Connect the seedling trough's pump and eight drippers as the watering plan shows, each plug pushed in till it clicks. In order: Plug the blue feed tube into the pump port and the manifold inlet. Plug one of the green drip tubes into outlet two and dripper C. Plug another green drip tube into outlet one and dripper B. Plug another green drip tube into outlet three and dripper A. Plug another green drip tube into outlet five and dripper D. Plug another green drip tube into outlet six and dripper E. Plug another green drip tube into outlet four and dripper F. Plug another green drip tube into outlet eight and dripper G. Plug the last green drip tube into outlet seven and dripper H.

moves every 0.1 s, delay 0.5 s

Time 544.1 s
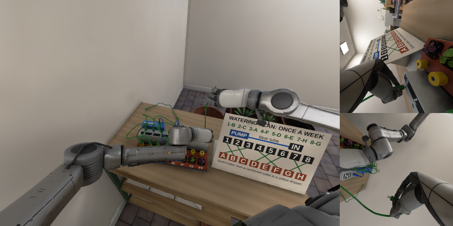C542 R543583377476536590403493477000t518540622i519562623m507549567r489546560e645561284 L544647376521567571403508522000t517461634i517439636m507452568r489454560e433596307 E481542

Rt506511496 L500508500t506461479
Rt505511496 L500509500t506461479
Rt505511496 Lt506460479
Rt505511496 Lt506460478
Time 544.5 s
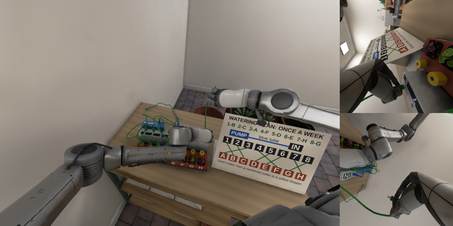C542 R543583377476536590403493477000t518540622i519562623m507549567r489546560e645561284 L544648376521567571403508522000t517460633i517439636m507452568r489454560e434597307 E481542

Rt505511496 L500505499t506460479
Rt505511496 Lt505460479
Rt505511496 Lt503475490i505528487
Rt505511496 L500503499t501495499i501505499
